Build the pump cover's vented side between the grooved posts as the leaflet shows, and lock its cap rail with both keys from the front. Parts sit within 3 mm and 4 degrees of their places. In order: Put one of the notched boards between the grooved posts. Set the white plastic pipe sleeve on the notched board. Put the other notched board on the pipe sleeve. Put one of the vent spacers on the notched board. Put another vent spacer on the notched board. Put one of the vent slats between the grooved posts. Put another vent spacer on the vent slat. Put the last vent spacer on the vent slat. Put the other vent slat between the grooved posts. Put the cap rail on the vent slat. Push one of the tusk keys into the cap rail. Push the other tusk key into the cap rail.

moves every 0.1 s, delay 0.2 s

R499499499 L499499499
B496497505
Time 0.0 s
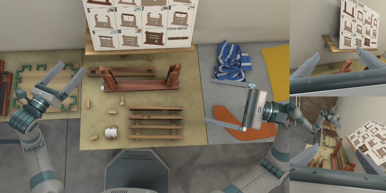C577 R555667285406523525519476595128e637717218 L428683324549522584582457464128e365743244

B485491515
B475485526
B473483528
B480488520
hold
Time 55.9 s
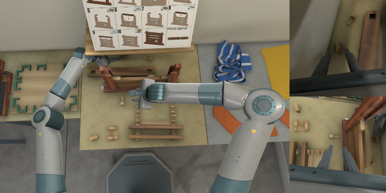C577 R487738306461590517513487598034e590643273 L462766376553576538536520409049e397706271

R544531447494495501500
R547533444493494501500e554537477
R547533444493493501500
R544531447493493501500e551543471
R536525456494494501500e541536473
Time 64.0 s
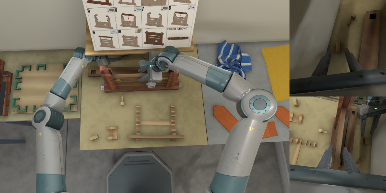C577 R495731330458590505496493600034e590654275 L462767376553576538536520409049e397706271

hold
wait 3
R504491499502500500500
R508482498504500500500
R511475495505500500500
R511474490505499500500
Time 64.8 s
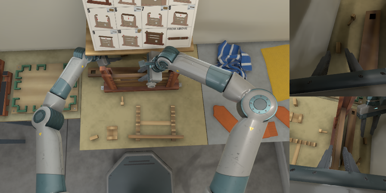C577 R495731330458590505496492600034e590654275 L462766376553576538536520409049e397706271

R505480480504499500500
R496487471503499499500
R483500459502499498500e497484497
R471510451502499498503e487485502
R462520445e478488507
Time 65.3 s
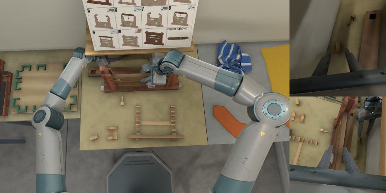C577 R498722325458590511496486599034e596648271 L462766376553576538536520409049e397706271

R457526443500498499505e470494511
R454530444e464497514
R453532446499498500500
R452534447498498501500
R451535448498497501504
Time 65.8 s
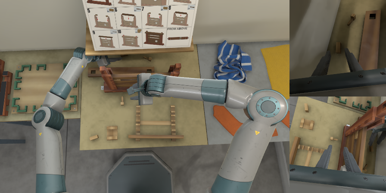C577 R483730304460591512494484599039e588642273 L462767376553576538536520409049e397706271

R450537448497497501500
R450538449497496501500e444524517
R450538450496495501500e443528515
R451538450495494501500e443531512
R452538451494493501500
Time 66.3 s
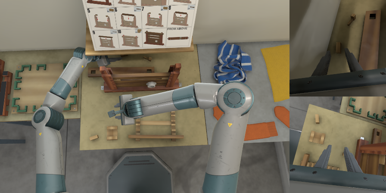C577 R463745284459591508490487599043e567647280 L462766376553576538536520409049e397706271

R454537452494492500500
R459532456494491500500
R466527462495491500500
R474521470496492500500
R480516477496493500500
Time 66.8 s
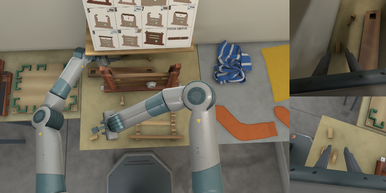C577 R443760265459591497481495598043e545660284 L462766376553576538536520409049e397706271

R488509485497495500500e485510499
hold
hold
hold
hold
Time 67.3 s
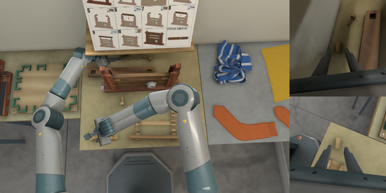C577 R435767256460591488472500596043e535666284 L462766376553576538536520409049e397706271

hold
hold
R502499499
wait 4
R498506498501499500500
R496512498
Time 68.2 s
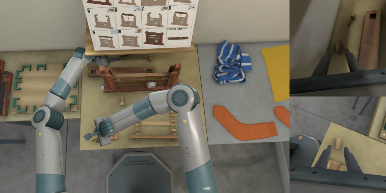C577 R435767256460591488472500596043e535666284 L462766376553576538536520409049e397706271

R493518497500498500500
R492520497
R492519497
R494516497
R496511497
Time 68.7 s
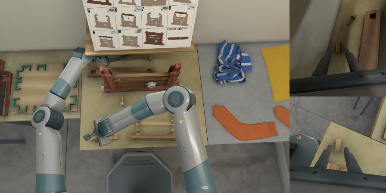C577 R433772256460591487470500595043e532670284 L462767376553576538536520409049e397706271

hold
hold
hold
hold
R501499499501500500460
R501499499501500500460
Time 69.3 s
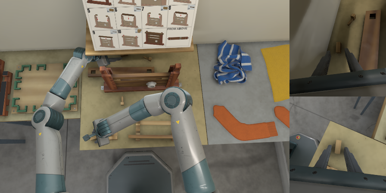C577 R431776255460591487470500595043e530674283 L462766376553576538536520409049e397706271

R501499499500500500468
hold
R501493499
R501482500501501501500
R505468505503502501500e509475501
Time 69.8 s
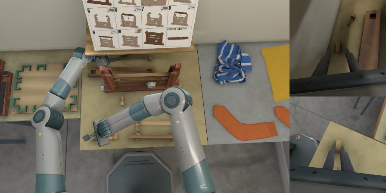C577 R431776255460591487470500595017e530674283 L462766376553576538536520409049e397706271

R510456513504504501500e516465501
R517447523505504501500e527457501
R522443531504505501500e536456500
R527442537504505501500e541457498
R529444541503505501500e546463497
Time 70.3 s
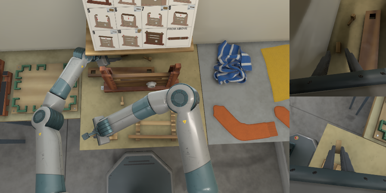C577 R433764259459591492473496596017e534664284 L462766376553576538536520409049e397706271

R531445543502505500500e546467495
R532446544501505500500e546472494
R533447545501505500500
R533448545500505500500
R534449545500505500500
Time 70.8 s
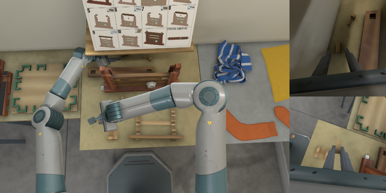C577 R446739277458591499481492598017e552648282 L462766376553576538536520409049e397706271

R533449546499505499500
R533451547499505499500
R531454548498505499500
R527458550498505500500
R524465550497505500500
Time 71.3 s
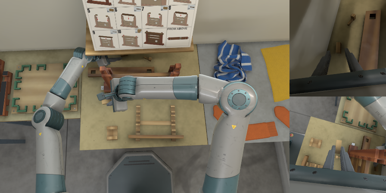C577 R459719297458591501488493599017e568641279 L462766376553576538536520409049e397706271

R518472552497505500500
R512480554496504500500e487508505
R507487551497504500500
R502493542498503500500
R500497528499502500500
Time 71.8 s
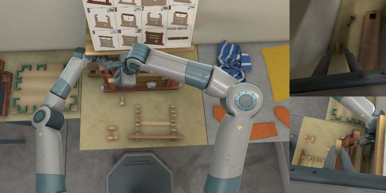C577 R468707318458591499494498600017e572642278 L462766376553576538536520409049e397706271

hold
hold
hold
hold
hold
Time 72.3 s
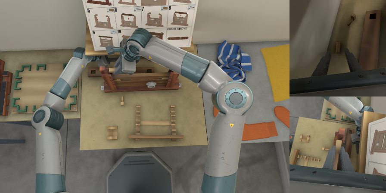C577 R468706328458591498496500600017e567644280 L462767376553576538536520409049e397706271

R497503501
R495508502
R494512501
R496515500501500500500
R498517499502500500500
R500520498503501500500
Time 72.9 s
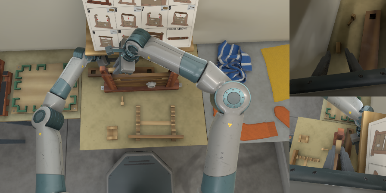C577 R467708328458591498496500600017e565645280 L462766376553576538536520409049e397706271

R501525498505501500500
R501529499506501501500
R501528499
R500523499
R498517499
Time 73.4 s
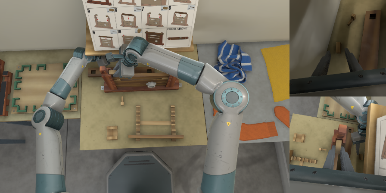C577 R466717328458591503497495600017e567649281 L462766376553576538536520409049e397706271

R496511498
hold
R498502499500500500517
hold
hold
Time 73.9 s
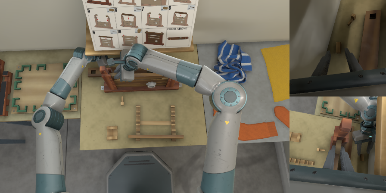C577 R465724328457590505497493600017e567653282 L462766376553576538536520409049e397706271

hold
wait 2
R504491498502501500500 L504504501
R508482497503501500500 L508510503500501500500
R512474495504501499500 L512515505
R516471492505502499500e514475491 L513515506500501500500
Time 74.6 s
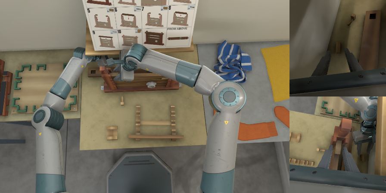C577 R465724328457590505497493600034e567652282 L462767377553576538536520409049e397706271

R520472488507502497500e517471488 L512514507
R526475484509503496503e522468485 L510512506
R536478481510504495500e530468481 L507508503
R548480479511504494503 L504503500501500500460
R560484477510505493500 L501500499501500500460
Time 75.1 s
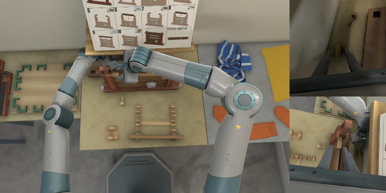C577 R472714325460591514500485599035e574642277 L467773380553576537535520408049e408708273

R568487477510504493503 L500497498501500500463
R573490477508504493500e554483468 L499490495502501499500
R575492478507504493500e556487465 L497481491503502498500
R575493478506504493500e553491464 L489476483505504496500
R575493477505504492500e552496462 L478474475507506495500
